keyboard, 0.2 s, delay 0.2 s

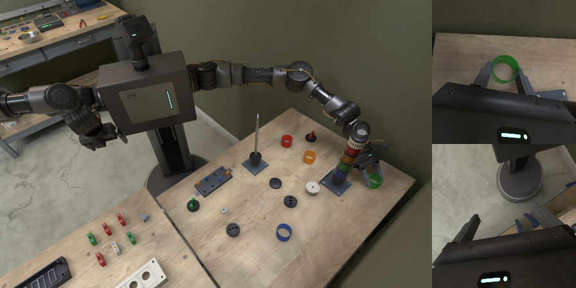R -458 651 630, -9 92 38, 97 0 24, 110. L 546 844 538, 30 68 -67, -91 0 -41, 49. Base. Camera 862, -6 73 68, 100 8 0

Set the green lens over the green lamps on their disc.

L> d1 r29 s1 x4
